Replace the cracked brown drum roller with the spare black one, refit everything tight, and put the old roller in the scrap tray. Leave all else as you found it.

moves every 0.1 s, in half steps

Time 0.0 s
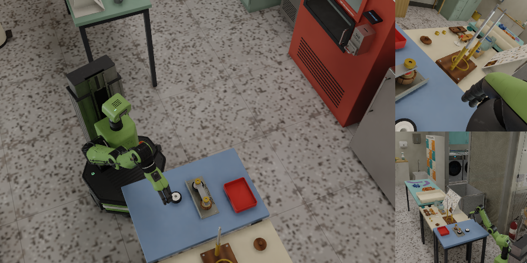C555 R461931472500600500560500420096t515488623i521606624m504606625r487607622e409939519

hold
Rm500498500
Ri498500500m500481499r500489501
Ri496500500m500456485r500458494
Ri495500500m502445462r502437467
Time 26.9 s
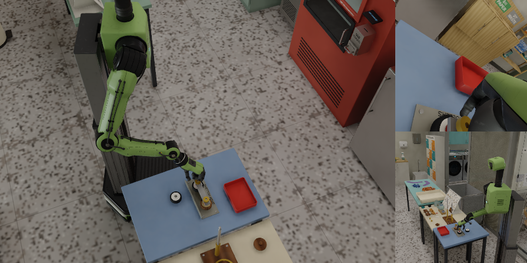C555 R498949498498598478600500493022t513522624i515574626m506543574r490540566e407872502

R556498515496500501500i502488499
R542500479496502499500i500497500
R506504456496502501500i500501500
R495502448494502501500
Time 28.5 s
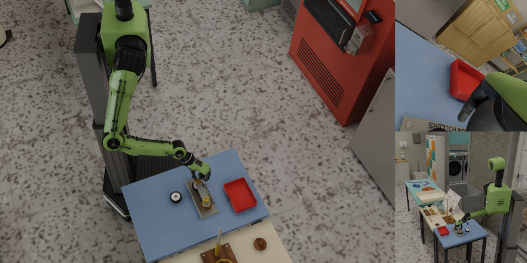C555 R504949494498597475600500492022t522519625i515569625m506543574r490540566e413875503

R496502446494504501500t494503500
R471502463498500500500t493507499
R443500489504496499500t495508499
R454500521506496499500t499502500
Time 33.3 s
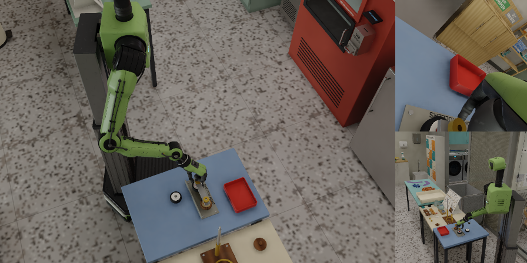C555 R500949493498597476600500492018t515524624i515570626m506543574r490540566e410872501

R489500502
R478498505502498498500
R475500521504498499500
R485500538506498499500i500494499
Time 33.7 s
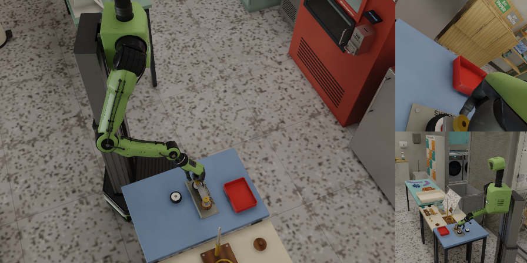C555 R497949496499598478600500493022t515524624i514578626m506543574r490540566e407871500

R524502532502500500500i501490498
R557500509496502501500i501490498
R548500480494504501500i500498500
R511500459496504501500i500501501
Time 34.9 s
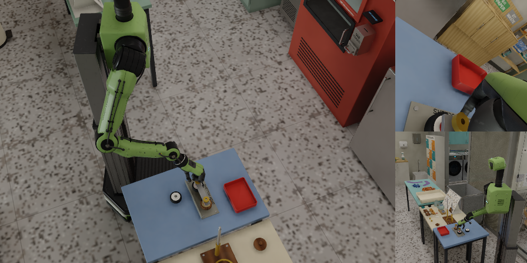C555 R497949494499597477600500493022t514524624i513579626m506543574r490540566e407871500

R526500539502498500500i502489499
R555500510496502501500i501490498
R544500479494502501500i500498500
R509502459496502501500i499501500
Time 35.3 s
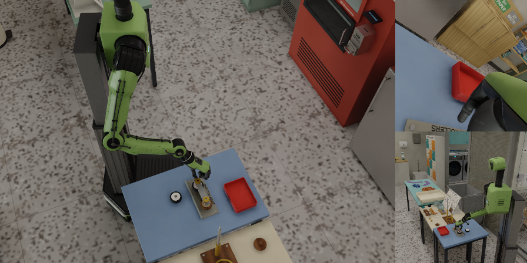C555 R505948496498597476600500492018t519523624i515568625m506543574r490540566e413875504

R497500448494504501500
R496502446i500501500
R471502463t493507499
R443502489504496499500t496508499
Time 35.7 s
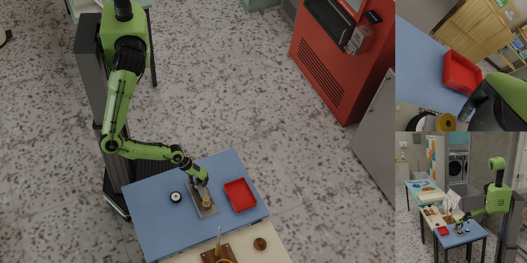C555 R500949488497597474600500491018t514523624i515570625m506543574r490540566e412872498

R456498521506496499500t500502500
R490496543504496499500t501500500
R504498554504496499500
R503500558506496499500
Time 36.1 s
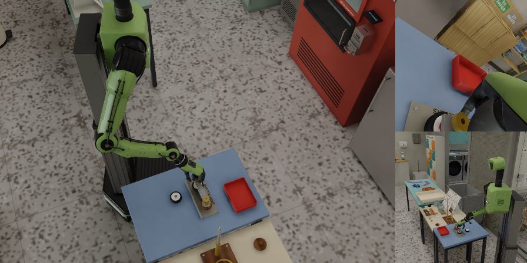C555 R498949495499598478600500494021t515524624i514578626m506543574r490540566e407871500

R526500539502500500500i502489499
R556500508496502501500i501491499
R544500479494504501500i500498500
R509502459496504501500i499501500
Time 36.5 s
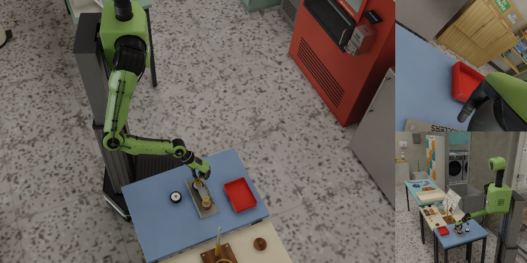C555 R505948497498597476600500492017t515524624i516568625m506543574r490540566e413875504

R497500448494502501500
R498500446494502501500t494503500
R473500465498500498500t495507499
R442502493506498499500
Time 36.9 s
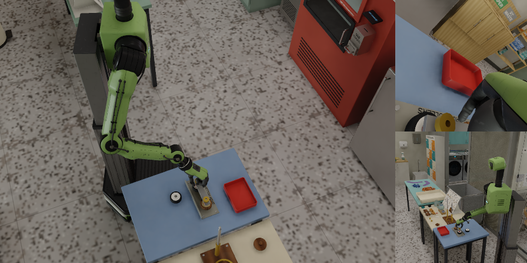C555 R502948488498596473600500490018t514523624i515570625m506543575r490540566e412871498

R456500523506496499500t500501500
R493496539t501500500
R522498531
R527502516i502495500
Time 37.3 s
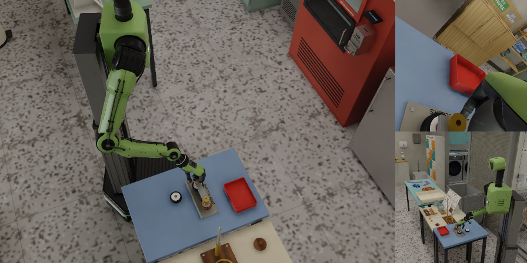C555 R499948493498597476600500492019t515524624i514572625m506543574r490540566e408871499

Ri502495500
R506500501i500498500
R498500500
Rt500503500i499496500
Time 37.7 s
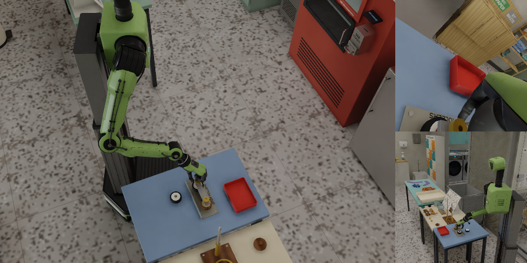C555 R500949493498597476600500492017t515524624i515569625m506543574r490540566e410872501

Rt500504500i500495500
Ri500494500
Rt500504500i500500499
hold
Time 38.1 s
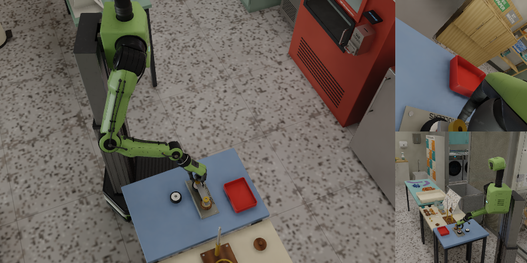C555 R501948493498597476600500492012t515528624i515567626m506543574r490540566e410872501

Rt500501500i500495499
Rt501505498i502488498m500500498r500500499
Rt501510497i502483496m500500497r500500497
R500500500498498500500t501512496i503483495m500500497
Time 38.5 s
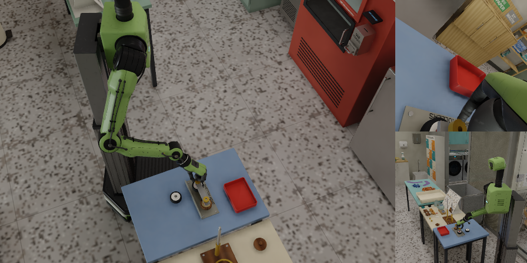C555 R501949493498597476600500492010t515529624i515565625m506543572r490540564e410872501

R498498500494488501500m500500497r500500497
R496498501486476499500t501513497m500500497r500500497
R495498503482468498500t501512497i502485496m500500497
R495498503482466498500m500500497r500500497
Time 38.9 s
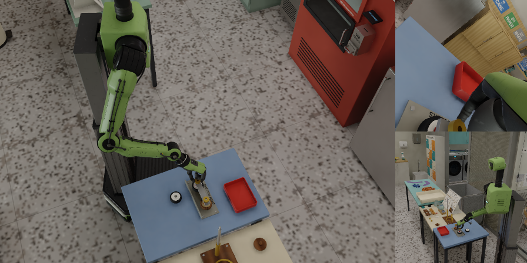C555 R501948493503595468600499507010t515529624i516565625m506543569r490540561e408872500

R495496503482468498500
R495496503482470498500m500500497r500501497
R497498503488482499500
Rm500500497r500501498
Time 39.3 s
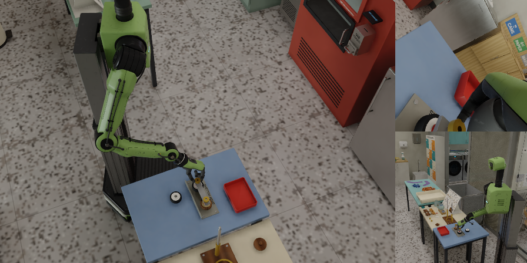C555 R500948494511591459596500526010t516529624i516565626m507544565r490541558e407871500

hold
hold
R498480498m500501499r500501499
R494464490502504500500
